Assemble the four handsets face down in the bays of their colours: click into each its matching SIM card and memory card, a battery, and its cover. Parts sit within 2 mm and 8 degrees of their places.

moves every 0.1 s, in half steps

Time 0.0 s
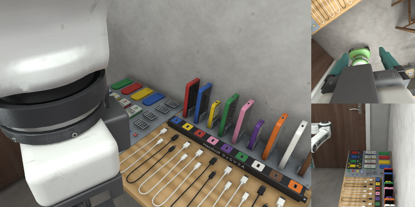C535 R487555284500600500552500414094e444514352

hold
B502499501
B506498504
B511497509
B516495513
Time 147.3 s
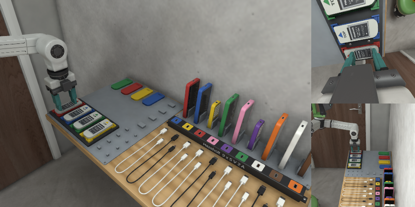C535 R419628433500600501433500426057e359552379

hold
hold
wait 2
R500498500
R499492499
R499488499
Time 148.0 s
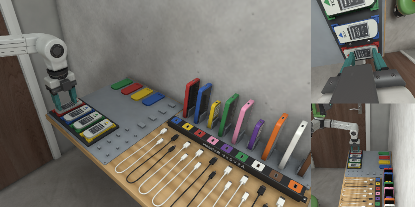C535 R419628433500600500433500426054e359552379

hold
hold
hold
R501500499500456500466
R501500499500412500500
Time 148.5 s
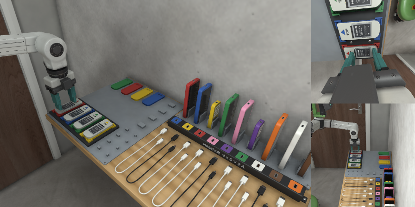C535 R419627433500600501450500413054e359552378

R501500499499394499500e504524490
R499498501500394500500
R500500500500392500500
R500500500500392500500
R500500500500392500500e507530487
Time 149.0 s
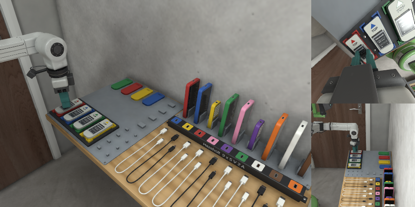C535 R419627433500600500544500410020e360560375

R500500500500400500500
R500502500500436500500
R501508499
R501516501
R501520501
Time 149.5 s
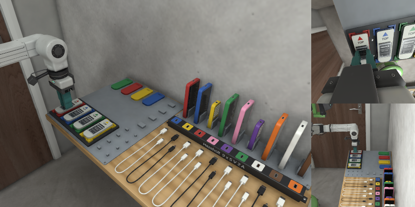C535 R419628433500600500574500433020e362565373

R500516500500500500500
hold
R500508500
R500502500
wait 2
R500484500500500500535
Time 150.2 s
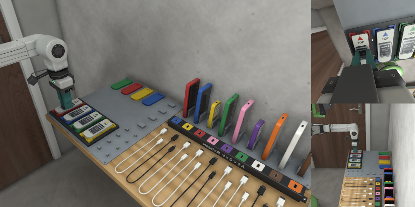C535 R419628433500600500574500433020e362565373

R503470503
R517470517501502499500
R535484536503502497500
R550494554e543486550
R562498566503502497500e559484560
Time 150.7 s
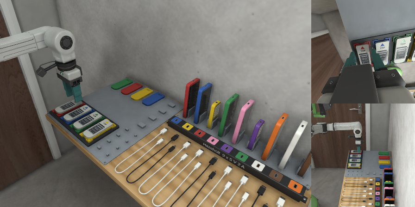C535 R426624440501600501574500432049e367562380

R567498574e569484561
R567500574504502499500e576486557
R570500574504500499500e579482555
R570498574504500496500
R569498576504502496500
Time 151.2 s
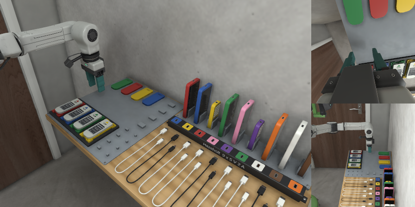C535 R445623461504600503573499431055e387558396

R567500574
R566500570504502499500
R559502566506502497500
R548510554
R536518543504500499500
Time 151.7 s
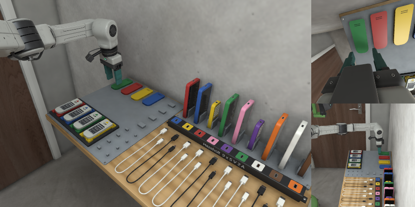C535 R461625477506600505572500430055e412552404

R522522526506500497500
R508520511
R501514504
R500504503501502499500
hold
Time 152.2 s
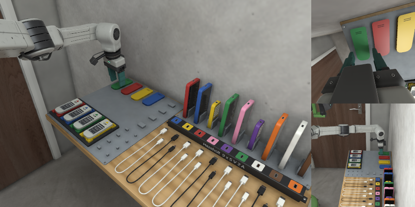C535 R463628480507599507571500430055e419552405

hold
hold
R506506509
R511510514
R511512511
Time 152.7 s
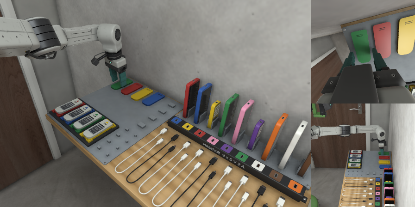C535 R464630482507599507571500430055e424551405

R504510504
R500512500
R500514500
R500512500
R500510500
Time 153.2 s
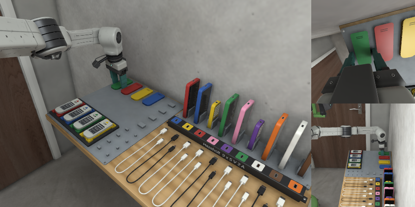C535 R464633482507599507571500430055e428551405

hold
hold
R500504500500500500485
hold
hold
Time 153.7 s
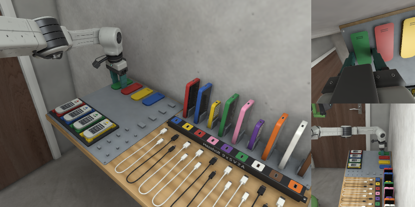C535 R464633482507599507571500430050e429551405

hold
hold
R499504499
R499502499
R499490499
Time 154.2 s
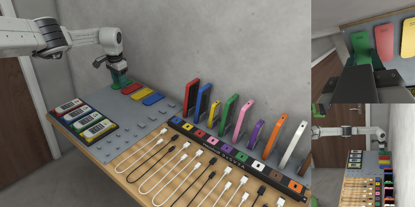C535 R464633482507599507571500430044e429551405

R499474499
R496458490
R493452476499500499500e431498504
R485464453496498499500
R478478432
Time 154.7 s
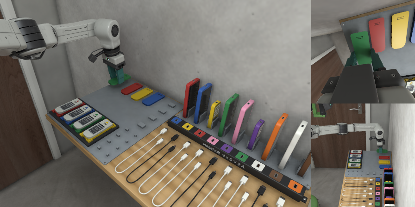C535 R462624475508599507572499430044e414552405

R473490415496498499500
R471494405
R470500401496500499500
R468500399494500500500e421530457
R468500399494498500500e425524455
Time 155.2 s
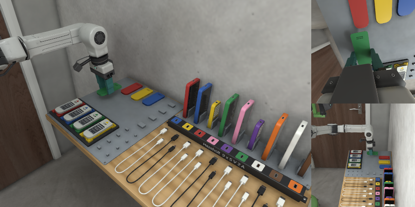C535 R454623451508600505572497431044e389561395

R468502399496498499500e433526451
R470502401496498499500e437528447
R470500401496498499500e443526447
R470500404494500500500e448524447
R471500408494500500500e454520447
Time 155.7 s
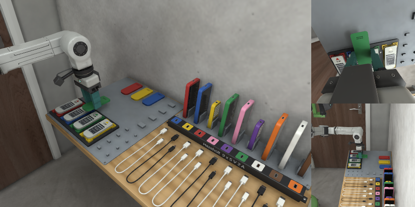C535 R447623425510600502573495432044e372568381

R475504421496498499500e461518452
R481508435496498499500
R486512452
R490514470494500500500
R494512486
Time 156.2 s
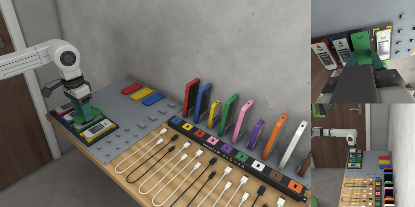C535 R442625412510599499574492433044e365572371

hold
hold
R501502501
R501506501
R500510500
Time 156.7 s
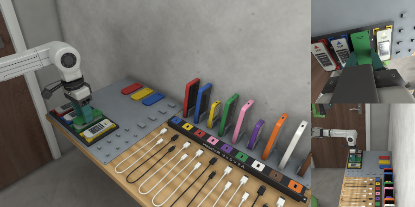C535 R443627412510599499574491433044e365572371

R500508494
R500504489501498499500
R502500487503498500500
R500502489506500503500
R500504492510502504500
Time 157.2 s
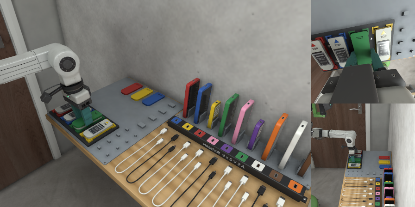C535 R442628410509600503575495434044e365573369

R501508493513502504500
R501508499508500503500
R501506501
R503504503
R501502501500500500500
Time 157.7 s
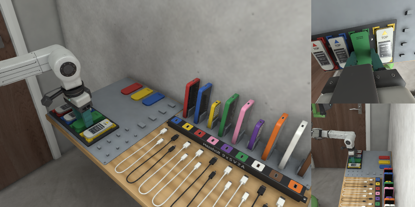C535 R443629410507599508575500433044e364574368

hold
R500502500
hold
R500502500500500500510
R500502500500500500508
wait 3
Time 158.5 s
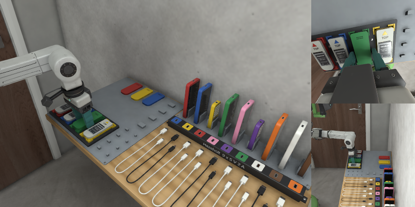C535 R443630410507599508575500433052e364574368

hold
R503494503496500504500
R510484510487500513500
R511480511486500514500
R507488507491500508500
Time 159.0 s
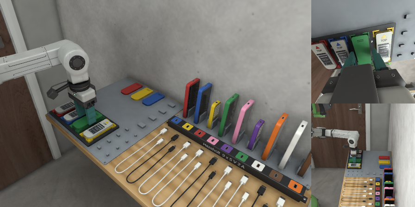C535 R444627412500600501574500433052e369571375

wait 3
R500498500500500500468
hold
R500500500
hold
hold
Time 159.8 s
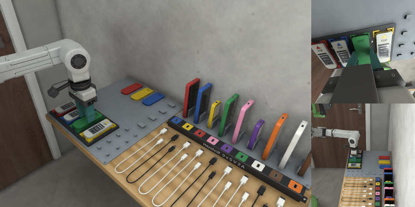C535 R444627412500600500575500433034e370571376

hold
hold
hold
R501500499
R501504499
R500510500
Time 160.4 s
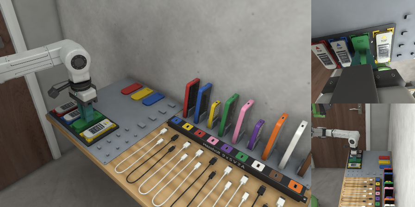C535 R444628412500600500575500433020e370571376

R500516500
R500518500
R500524500
R500526500
R500526500500500500500
R500520500
R500508500
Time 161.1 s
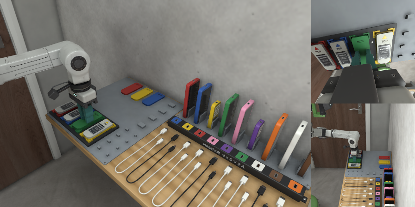C535 R444628412500600500574500433020e370572375

R500502500
hold
hold
R500486500500500500532
R503472503
R518472519e514482526
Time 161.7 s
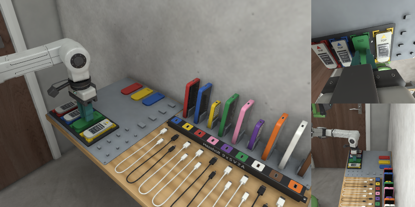C535 R444625412500600500574500433020e370571376

R535484539e535482541
R553494560e555484553
R566498570
R573498577
R574498579
